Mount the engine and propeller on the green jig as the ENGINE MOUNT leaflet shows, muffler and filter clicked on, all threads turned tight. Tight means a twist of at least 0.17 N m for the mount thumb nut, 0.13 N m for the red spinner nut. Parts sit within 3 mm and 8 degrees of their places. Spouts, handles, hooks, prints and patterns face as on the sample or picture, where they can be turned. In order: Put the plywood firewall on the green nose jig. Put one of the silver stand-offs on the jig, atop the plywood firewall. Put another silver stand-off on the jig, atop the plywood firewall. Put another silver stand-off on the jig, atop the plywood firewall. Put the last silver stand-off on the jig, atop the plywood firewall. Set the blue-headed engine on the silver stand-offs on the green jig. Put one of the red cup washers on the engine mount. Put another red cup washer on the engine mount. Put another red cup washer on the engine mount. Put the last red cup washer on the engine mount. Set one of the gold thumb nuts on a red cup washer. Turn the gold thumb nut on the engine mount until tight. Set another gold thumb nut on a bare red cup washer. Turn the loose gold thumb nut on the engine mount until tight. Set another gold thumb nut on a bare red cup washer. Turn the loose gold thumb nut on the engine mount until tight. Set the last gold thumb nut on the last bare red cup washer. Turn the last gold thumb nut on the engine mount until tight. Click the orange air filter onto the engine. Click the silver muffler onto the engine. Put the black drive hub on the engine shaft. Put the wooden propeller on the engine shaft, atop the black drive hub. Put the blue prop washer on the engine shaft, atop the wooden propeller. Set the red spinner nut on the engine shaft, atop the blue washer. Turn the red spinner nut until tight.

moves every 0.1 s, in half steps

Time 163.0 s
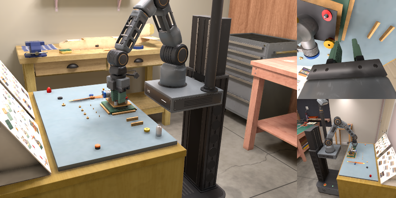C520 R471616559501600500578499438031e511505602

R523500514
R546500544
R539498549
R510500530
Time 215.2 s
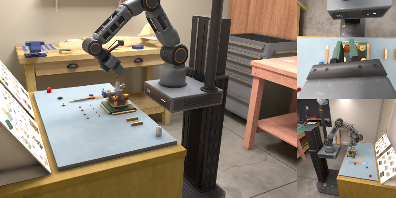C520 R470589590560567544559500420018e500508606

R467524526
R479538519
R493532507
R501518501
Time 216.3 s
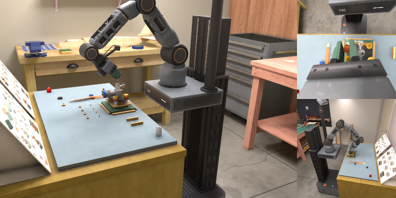C520 R467596593560567544559500420018e495511605

R518500487
R531502477
R536504471
R539506471
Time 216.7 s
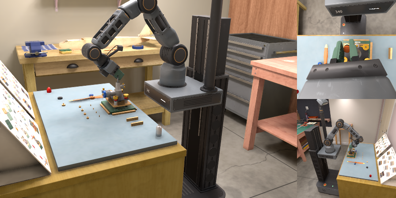C520 R470596590560568543559500419018e498510604

R541512472
R529514481
R520518488
R514518491
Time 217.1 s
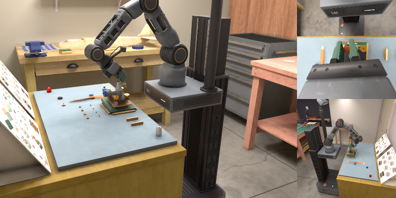C520 R474597587560568542558499419018e499510603

R513518493
R510518493
R511516491
R511516491
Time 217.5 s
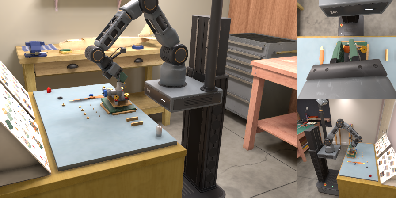C520 R474598588561568542558499418018e498510603

hold
hold
hold
R511508488
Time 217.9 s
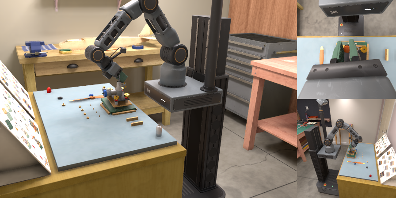C520 R474598588560568542558499418018e498510603

R511504488
R511498488
R511494491
R510492493
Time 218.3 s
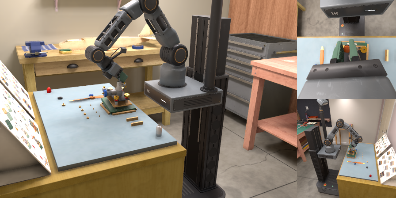C520 R475597587560567544559500419018e499510603

hold
hold
hold
R507488493
R504474496
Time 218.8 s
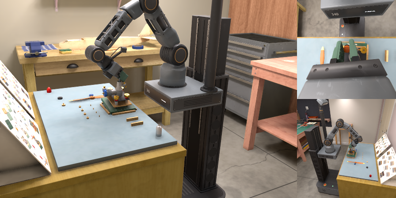C520 R475596587560566544559501419018e499510603

R490460504
R476456516
R466484523
R465522530
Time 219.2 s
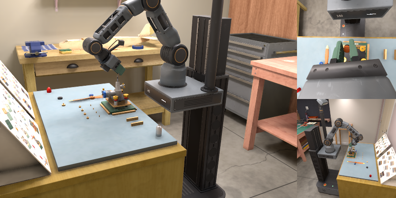C520 R471590591560567544560500420018e500508606

R476536522
R490528507
R500514500
hold
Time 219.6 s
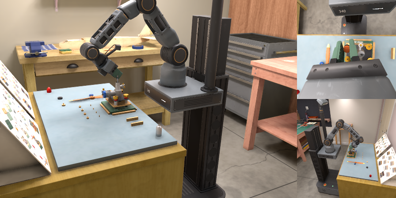C520 R468596593560567544560500420018e496511606

hold
hold
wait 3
R506500494
R514502486
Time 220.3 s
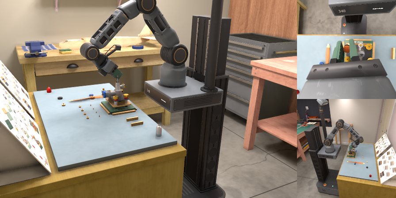C520 R468596593560567544559500420018e496511605

R525502471
R533504463
R535506464
R533514468
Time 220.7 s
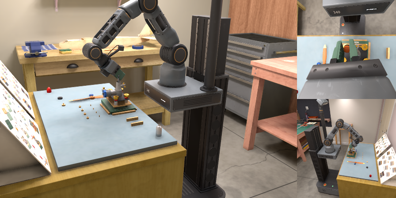C520 R472595588560568543558500419018e499510604

R526518478
R518518487
R513518490
R511518491
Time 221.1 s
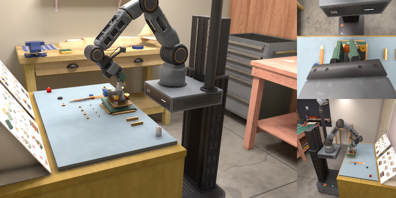C520 R474597586560568543558499419018e499510603

R511520491
R510518490
hold
hold
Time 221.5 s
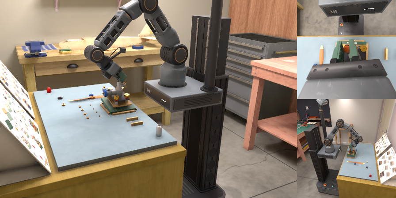C520 R474598587560568542558499419018e498510603

R512512487
R512506487
R512500487
R511496488
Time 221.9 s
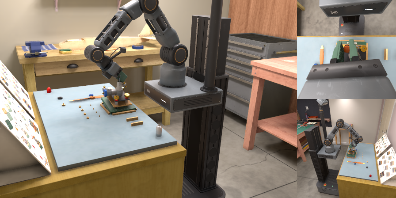C520 R474597586560567543558500419018e499510603

hold
hold
hold
R508486494497498500500
R508472494493498504500
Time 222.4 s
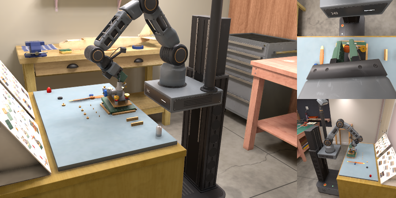C520 R474596586560567544559501419018e499510603

R510456493483498520500
R508448491472498534500
R505462489465498544500
R497490494467500546500
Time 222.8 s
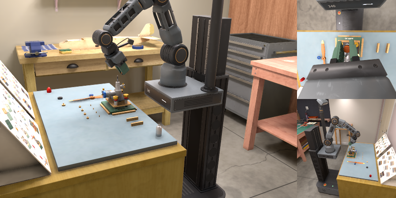C520 R476587585542585531560499420018e514500612

R494512497478500532500
R497520497489500517500
R499516499
hold
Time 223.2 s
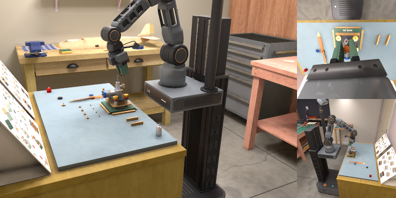C520 R475590584528594520559500420018e520498617

R500500500
hold
hold
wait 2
R500508503
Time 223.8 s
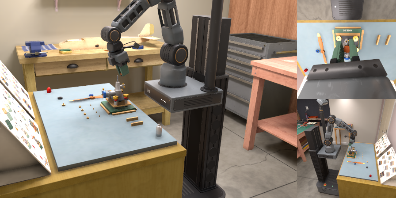C520 R475591584528594520559500419018e520498617

R502518507
R502526507
R502530507
R500528506
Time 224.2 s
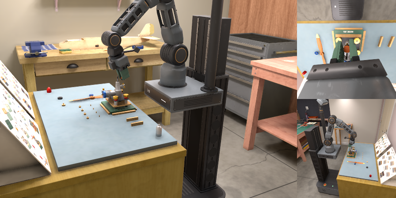C520 R475596586528594520559500419018e518499616

R501524504
R501518501
R500512500
R500508500
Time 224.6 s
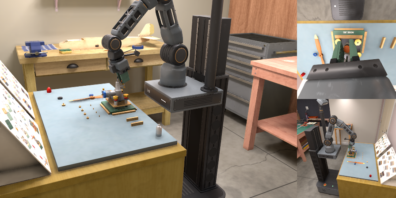C520 R475600586528594520559500419018e516499614

R500508500
R500508500
R500508500
hold
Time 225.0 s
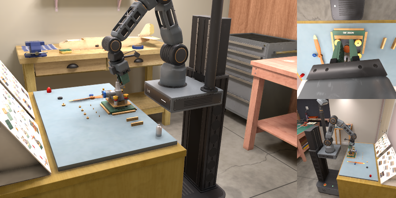C520 R476602586528594520559500419018e515500614

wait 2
R500506500
R500512500
R500516500
R500522500
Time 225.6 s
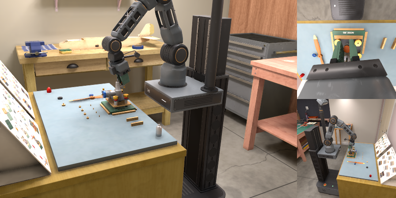C520 R476602586528594520559500419018e515500613

hold
R500522500
hold
hold
R500514500
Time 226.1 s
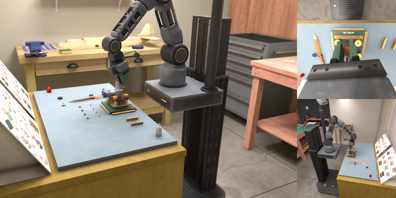C520 R475602586528594520559500419018e514500613

R500508500
R500502500
R500498500
R500496500
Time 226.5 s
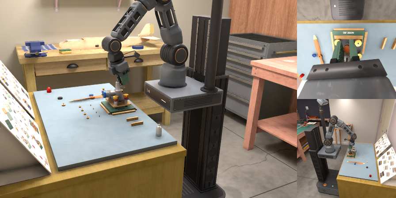C520 R475602586528594520559500419018e515500614

hold
hold
R500496500500500500510
R500496500500500500509
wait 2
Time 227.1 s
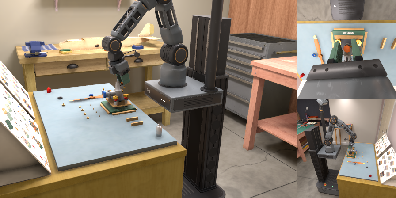C520 R475601586528594520559500419027e515500614

hold
hold
R500494500
R501482499
R510474481499500501511
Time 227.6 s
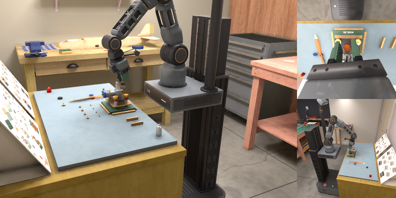C520 R476599586528594520559500419027e516499614

R525474454497500503500
R538486429497500503500
R545500413496500504500
R548510404493500507500
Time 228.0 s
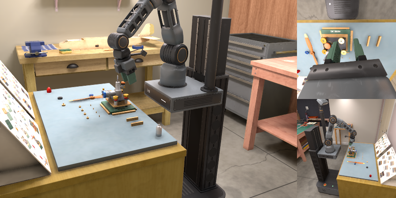C520 R485597570525595518559500420038e520499612

R549514403493500510500
R549514403492500511500
R549514403489500512500
R549516403488500513500
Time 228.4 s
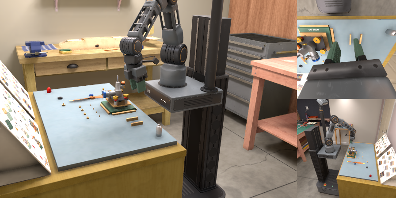C520 R496600549516598512560500420038e522501604

R548514402489500514500
R548514402489500514500
R548514402489500512500
R548518402490500510500
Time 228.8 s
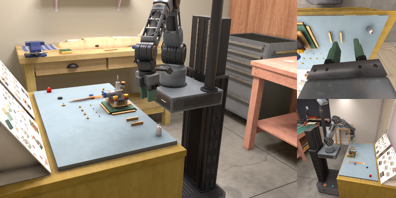C520 R507603528506600505560500420038e525504594

R548522404492500509500
R544534414493500507500
R535550431494502506500
R522554454
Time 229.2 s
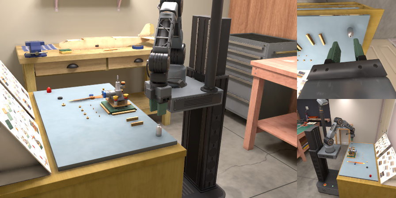C520 R516611511501600501559500419038e528512581

R508544477
R501526493497500500500
hold
R500504500
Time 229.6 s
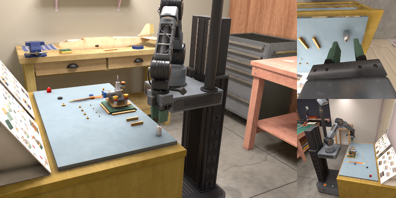C520 R517616510501600500559499419038e528515577

hold
hold
hold
R500510500
R500522500
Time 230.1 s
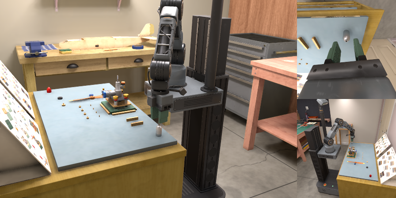C520 R517617510501600500559499419038e528516577

R500536500
R500544500
R500546500
R500542500
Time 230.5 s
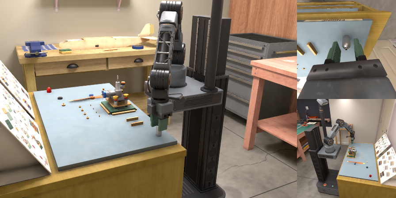C520 R517626510501600500559500419038e527520573

R500530500
R500518500
R500508500
hold
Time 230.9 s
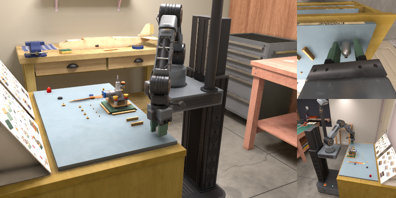C520 R517631509501600500559499419038e527522571

hold
R500498500500500500462
hold
R500500500
hold
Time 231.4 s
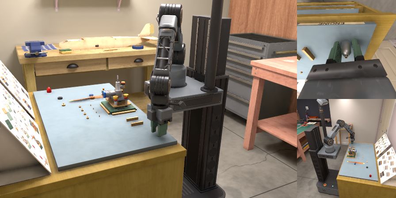C520 R517630509501600500559499419027e527522571

hold
hold
hold
hold
R499486501
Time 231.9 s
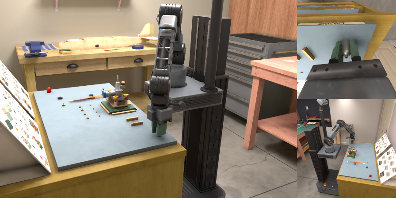C520 R517631509501600500559499419022e527522571

R497468503
R493442510
R483424520
R464424540500502500500
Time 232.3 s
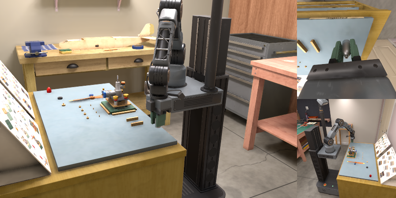C520 R515619512501600500559499419022e527515577

R446438562501504501500
R435458576501506501500
R429476582500506500500
R427486582500508500500
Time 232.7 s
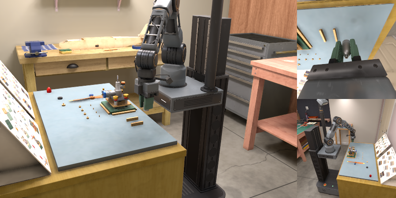C520 R501609527501600499556499417022e523507590

R425488583501508501500
R427488585501508501500
R427488585501508501500
R425488586503508500500
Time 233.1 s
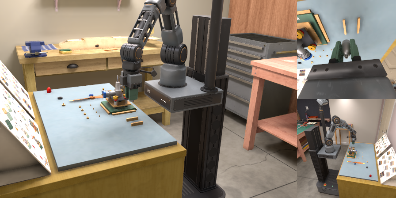C520 R485606545501600499551499414022e519502601

R425490583501506499500
R425490583500506500500
R427488585501506501500
R427488585501504501500
